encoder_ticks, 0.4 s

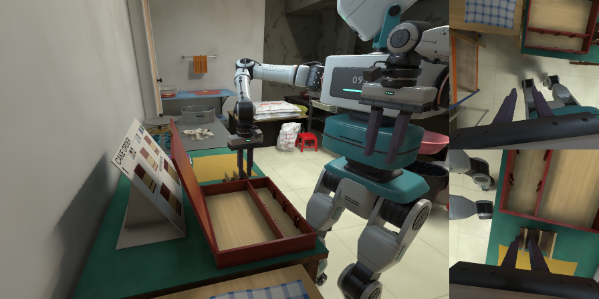R joints 103 53 -124 116 87 -65 -18, 396 -248 821, 0 1 -100, 98 -19 0, 24. L joints 102 47 -74 137 -66 100 -87, 270 160 1028, 0 0 -100, 0 -100 0, 40. Torso joints 347. Base. Camera 844 429 1260, -43 -82 -38, -88 48 -2
3220,2648,636,3364,3039,1307,1848,24,3214,2583,1204,3605,1302,3188,1062,40,347,0,0,2048

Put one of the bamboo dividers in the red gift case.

3220,2648,636,3364,3039,1307,1842,0,3214,2583,1204,3605,1302,3188,1062,40,347,0,0,2048
